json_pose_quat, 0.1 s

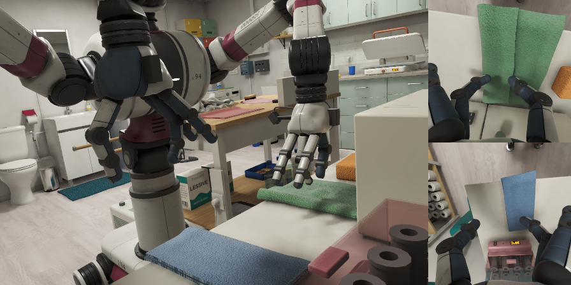R 551 -310 1001, 0 -1 -100, 0 100 -1, 72, tips 0 -46 145, 23 103 129, 0 44 147, -23 103 129. L 588 44 881, 1 -4 -100, -5 100 -4, 30, tips 0 25 145, 23 -102 129, 0 -23 146, -23 -103 129. Camera 936 -527 1103, -73 65 -20, 68 72 -12
{"right": {"position": [0.551, -0.310, 1.001], "rotation": [0.002, 0.001, -1.000, 0.003], "gripper": 0.072, "thumb": [0.000, -0.046, 0.145], "index": [0.023, 0.103, 0.129], "middle": [0.000, 0.044, 0.147], "ring": [-0.023, 0.103, 0.129]}, "left": {"position": [0.588, 0.044, 0.881], "rotation": [0.004, -0.026, 0.999, -0.022], "gripper": 0.030, "thumb": [0.000, 0.025, 0.145], "index": [0.023, -0.102, 0.129], "middle": [0.000, -0.023, 0.146], "ring": [-0.023, -0.103, 0.129]}}

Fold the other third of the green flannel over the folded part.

{"right": {"index": [0.023, 0.102, 0.129], "ring": [-0.023, 0.102, 0.129]}, "left": {"position": [0.588, 0.041, 0.881], "rotation": [0.005, -0.030, 1.000, 0.000], "ring": [-0.023, -0.102, 0.130]}}
